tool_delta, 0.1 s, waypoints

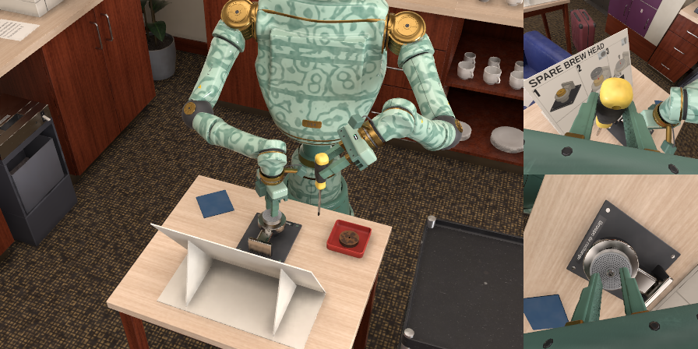R 4 1238 1243, -1 100 1, 41 1 -91, 24. L 126 944 1084, -81 56 -16, -21 -2 98, 32. Base. Camera 1342, -1 66 75, 100 2 0

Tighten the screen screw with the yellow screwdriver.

R500500495499503504500 L500500500500500500468 B500500500
